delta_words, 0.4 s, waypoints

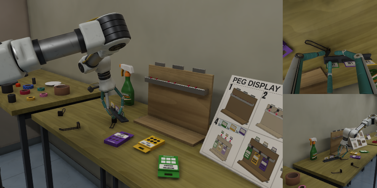R -131 442 1166, 18 97 17, 9 -19 98, 37, tips 0 -25 200, 21 12 200, -22 13 200. Base. Camera 485, 0 27 96, 100 -1 0

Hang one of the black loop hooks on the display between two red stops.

R down 21 tipaway 0t500501500i499499500m501499500 B500500500
